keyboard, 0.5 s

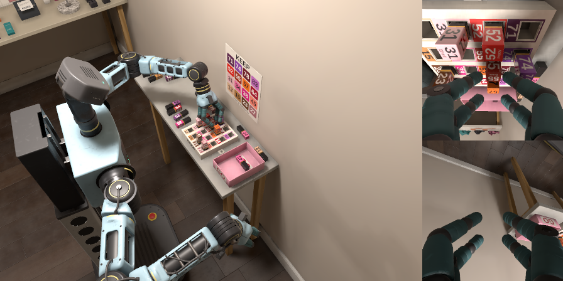R 60 1042 471, 28 88 37, -80 0 60, 27, tips 19 -22 131, 19 21 131, -19 21 131, -19 -21 131. L -35 1138 1014, 26 87 -43, 85 1 52, 25, tips 19 21 131, 19 -21 131, -19 -20 131, -19 20 131. Base. Camera 1228, -3 78 62, 100 4 0

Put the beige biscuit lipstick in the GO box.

L> a59 r40 w79 i1 q15 ring 0 1 0
